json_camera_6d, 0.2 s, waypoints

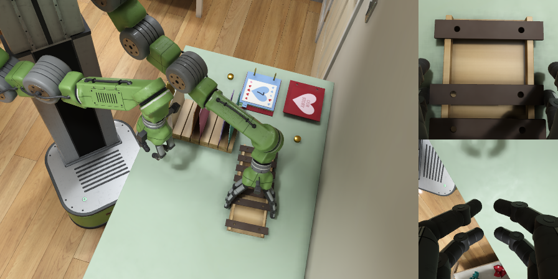R -155 23 1137, -10 48 87, 76 60 -25, 12, tips 19 -14 147, 18 14 147, -18 14 146, -18 -14 146. L 132 215 1277, -15 86 49, -98 -20 6, 126, tips 18 74 146, 18 -73 146, -18 -77 145, -18 75 146. Base. Camera 1219, 6 -52 -85
{"right": {"position": [-0.155, 0.023, 1.137], "rotation": [0.638, -0.639, 0.429, 0.764, 0.597, -0.246], "gripper": 0.012, "thumb": [0.019, -0.014, 0.147], "index": [0.018, 0.014, 0.147], "middle": [-0.018, 0.014, 0.146], "ring": [-0.018, -0.014, 0.146]}, "left": {"position": [0.132, 0.215, 1.277], "rotation": [-0.155, 0.466, -0.871, -0.977, -0.204, 0.065], "gripper": 0.126, "thumb": [0.018, 0.074, 0.146], "index": [0.018, -0.073, 0.146], "middle": [-0.018, -0.077, 0.145], "ring": [-0.018, 0.075, 0.146]}, "base": [0.000, 0.000, 0.000]}

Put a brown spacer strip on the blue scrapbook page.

{"right": {"position": [-0.156, 0.023, 1.137], "rotation": [0.638, -0.639, 0.429, 0.764, 0.597, -0.245], "gripper": 0.012, "thumb": [0.019, -0.014, 0.146], "index": [0.018, 0.013, 0.146], "middle": [-0.018, 0.014, 0.147], "ring": [-0.018, -0.014, 0.146]}, "left": {"position": [0.133, 0.215, 1.277], "rotation": [-0.155, 0.466, -0.871, -0.977, -0.204, 0.065], "gripper": 0.122, "thumb": [0.018, 0.070, 0.147], "index": [0.018, -0.064, 0.150], "middle": [-0.018, -0.066, 0.149], "ring": [-0.018, 0.065, 0.149]}, "base": [0.000, 0.000, 0.000]}
